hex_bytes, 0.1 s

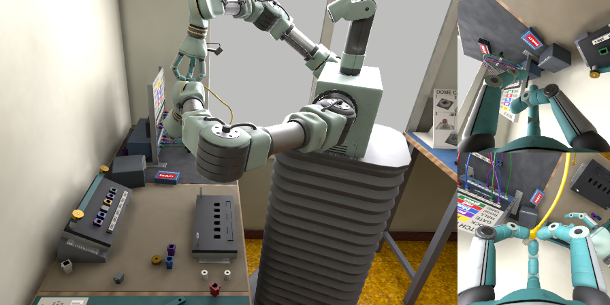R -123 308 1039, -20 98 2, -6 1 -100, 13, tips 0 -16 132, 12 7 132, -13 7 132. L -154 462 906, -28 81 52, -34 43 -84, 31, tips 0 -28 102, 18 -11 146, -18 -10 147. Base. Camera 697, 2 48 88, 100 -5 0

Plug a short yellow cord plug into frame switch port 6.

7B17D980B82D7EF8DEFFF800800800800800800800800800800800800800800800C8C800800800800800800800800800800800800
